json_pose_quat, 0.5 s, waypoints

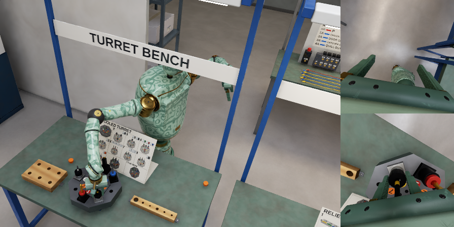R 117 -726 143, -1 -1 -100, -62 -79 1, 41. L 338 367 330, 31 11 -94, 30 -95 -1, 110. Base. Camera 930 -1331 1511, -42 66 -63, 81 59 7
{"right": {"position": [0.117, -0.726, 0.143], "rotation": [0.005, 0.945, -0.327, -0.001], "gripper": 0.041}, "left": {"position": [0.338, 0.367, 0.330], "rotation": [0.031, -0.975, -0.148, -0.164], "gripper": 0.110}, "base": [0.000, 0.000, 0.000]}

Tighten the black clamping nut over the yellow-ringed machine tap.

{"right": {"position": [0.117, -0.725, 0.146], "rotation": [0.005, 0.626, -0.780, 0.003], "gripper": 0.001}, "left": {"position": [0.338, 0.368, 0.330], "rotation": [0.030, -0.975, -0.148, -0.163]}}
